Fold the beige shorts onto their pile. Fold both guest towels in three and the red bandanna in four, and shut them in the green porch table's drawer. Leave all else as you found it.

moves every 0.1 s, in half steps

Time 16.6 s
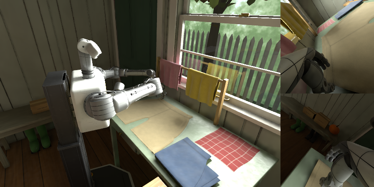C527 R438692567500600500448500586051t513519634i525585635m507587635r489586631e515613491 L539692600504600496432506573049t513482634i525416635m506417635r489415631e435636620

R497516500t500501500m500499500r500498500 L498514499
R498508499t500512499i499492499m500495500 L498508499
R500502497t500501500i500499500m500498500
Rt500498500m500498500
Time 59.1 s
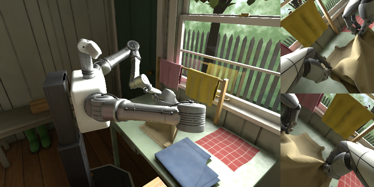C527 R553665485502600502577497563000t519550631i520565636m506562634r488558632e540592381 L526665525503600501403503477000t520443630i528434637m505452630r489448631e480578597

R500450497t503529483 L498448499t503474483e488306396
R500450497t503529483 L499448502500500500500t503474483e475336399
R498444499t503529483 L497442503t503474483e461362403
R497436500500500497500t503529483 L496434505t503474483e449378408
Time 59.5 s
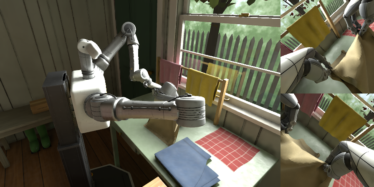C527 R553654485502600502577497563000t519550631i520565636m506562634r488558632e538584380 L527654526503600500403503477000t520443630i528434637m505452630r489448631e475542576

R496430502t503529483 L497428503t503474483e442398420
R497428500t503529483 L497426500501500498500t503474483e439418439
R498430499500500500500t503529483 L497428500t503474483
R498432499t503529483 L496432502t503474483
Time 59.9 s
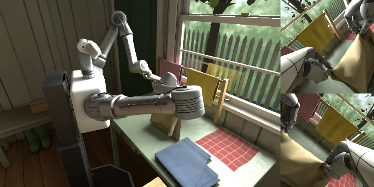C527 R553639484503600503577496563000t519550631i520565636m506562634r488558632e534574379 L526638526504600501403504477000t520443630i528434637m505452630r489448631e461523564

R499436502t503529483 L499436502t503474483e446464486
R499438502501500498500t503529483 L497440500501500498500t503474483e451472490
R500442500t503529483 L496444502t503474483e457478495
R498448499t503529483 L496450502t503474483e463486503
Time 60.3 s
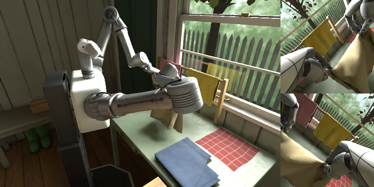C527 R553626484503600503577495563000t519550631i520565636m506562634r488558632e530566377 L526626526504600501403504477000t520443630i528434637m505452630r489448631e450516562

R497456500t503529483 L497456500t503474483e473494511
R497466500t503529483 L497466500501500498500t503474483e480500515
R497478500t503529483 L499478502t503474483e490502512
R497490500t503529483 Lt503474483
